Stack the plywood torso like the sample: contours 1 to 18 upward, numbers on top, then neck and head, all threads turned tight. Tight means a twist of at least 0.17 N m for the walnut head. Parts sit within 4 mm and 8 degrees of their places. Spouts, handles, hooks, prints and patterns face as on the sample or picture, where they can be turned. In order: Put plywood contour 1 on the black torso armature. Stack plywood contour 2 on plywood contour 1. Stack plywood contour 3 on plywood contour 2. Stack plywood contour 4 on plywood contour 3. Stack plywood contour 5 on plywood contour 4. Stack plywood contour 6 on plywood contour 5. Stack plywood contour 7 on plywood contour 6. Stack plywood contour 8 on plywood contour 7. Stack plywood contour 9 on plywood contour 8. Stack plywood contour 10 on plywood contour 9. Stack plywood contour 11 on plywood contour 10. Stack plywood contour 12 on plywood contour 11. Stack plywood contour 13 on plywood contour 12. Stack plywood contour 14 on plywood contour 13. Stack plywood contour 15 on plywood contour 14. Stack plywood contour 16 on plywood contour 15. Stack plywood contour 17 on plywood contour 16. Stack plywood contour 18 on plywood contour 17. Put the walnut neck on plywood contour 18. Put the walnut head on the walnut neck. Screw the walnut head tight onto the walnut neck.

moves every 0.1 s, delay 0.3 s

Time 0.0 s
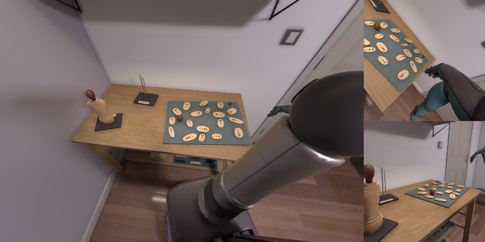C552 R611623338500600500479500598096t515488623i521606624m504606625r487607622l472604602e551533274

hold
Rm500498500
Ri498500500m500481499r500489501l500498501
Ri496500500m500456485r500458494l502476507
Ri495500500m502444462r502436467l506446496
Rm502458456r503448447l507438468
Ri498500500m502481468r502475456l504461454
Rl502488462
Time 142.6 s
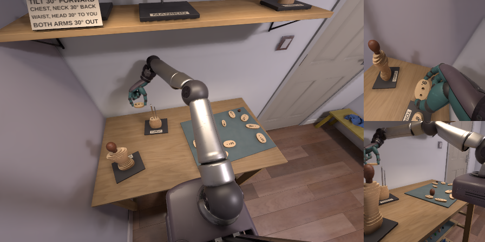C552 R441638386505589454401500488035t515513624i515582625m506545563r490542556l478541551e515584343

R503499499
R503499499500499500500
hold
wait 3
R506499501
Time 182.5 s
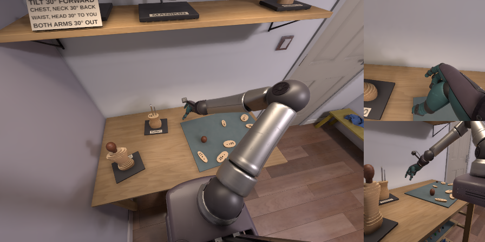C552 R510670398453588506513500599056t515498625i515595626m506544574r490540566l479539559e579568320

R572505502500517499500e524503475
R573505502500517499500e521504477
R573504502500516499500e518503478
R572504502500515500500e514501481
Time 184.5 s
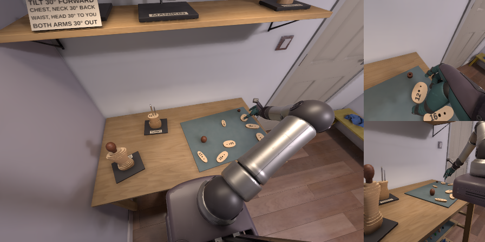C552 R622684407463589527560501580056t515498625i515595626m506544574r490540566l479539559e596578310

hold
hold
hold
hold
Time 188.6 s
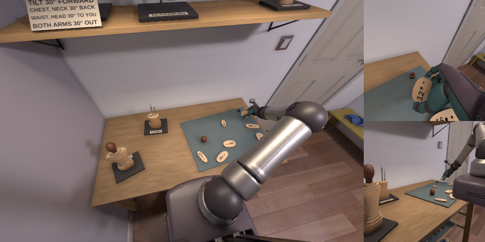C552 R617685410464589528561500579045t516506625i515588626m506545563r490543556l478542551e597582313

R433470487500509500500e485469483
R432472487500509500500e482472487
R430474487499510500500e478474492
R429475486499511500500e472474498
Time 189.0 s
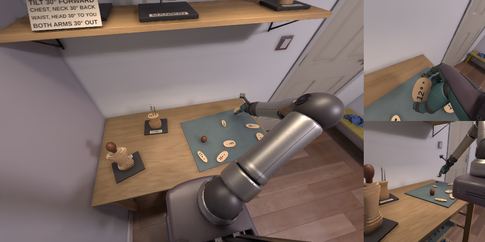C552 R596673406467589532569500572045t516506625i515588626m506545563r490543556l478542551e591566306

R429475486499511500500
R430476486500511500500
R430477487500512500500
R430477487500512500500e463481508
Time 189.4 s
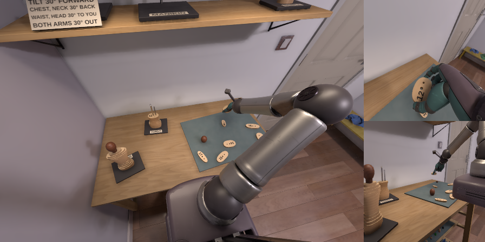C552 R574665403471589535577500563045t516506625i515588626m506545563r490543556l478542551e583558304

R430477487500513500500
R430477486500513500500
R430477486499512500500
R430478486499512500500
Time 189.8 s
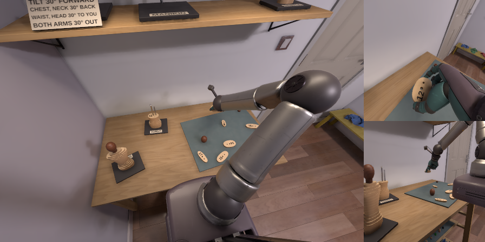C552 R555658400476589538584500554045t516506625i515588626m506545563r490543556l478542551e574552306

R429478487499512501500e466497516
R429478487500512501500e467501518
R429478487500512500500
R429479487500511500500
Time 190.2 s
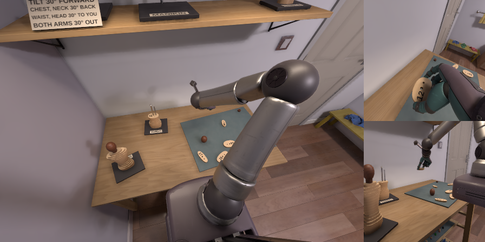C552 R531651395482589541592500540045t516506625i515588626m506545563r490543556l478542551e559548310

R430479487499511500500
R429480487499510500500
R429481487499510500500
R429484487500509500500
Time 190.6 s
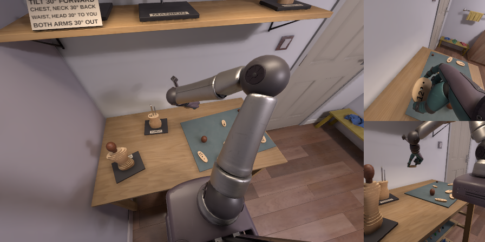C552 R511645392486589543596501529045t516506625i515588626m506545563r490543556l478542551e551549315

R429486488500509500500
R433491489500507500500
R438496492500506501500
R452500495
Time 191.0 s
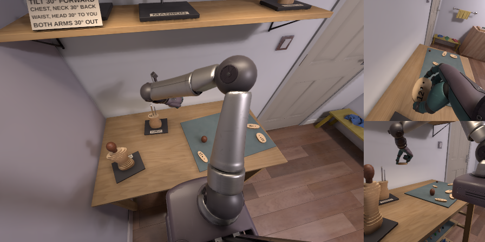C552 R486638388492590544598501517045t516506625i515588626m506545563r490543556l478542551e533554324

R467502498
R482501499
hold
hold
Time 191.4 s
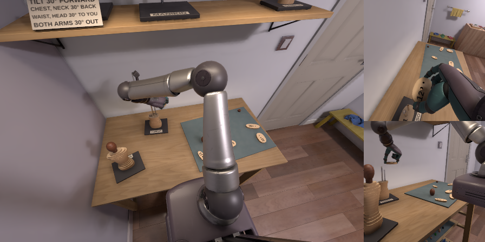C552 R469638386494590544599501512045t516506625i515588626m506545563r490543556l478542551e521560328

hold
hold
hold
hold
R503500500
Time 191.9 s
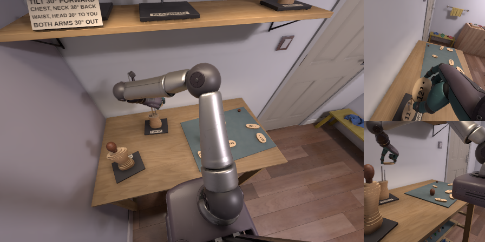C552 R466638386494590544599501512045t516506625i515588626m506545563r490543556l478542551e519561329

hold
hold
R502499499
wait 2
R496499501
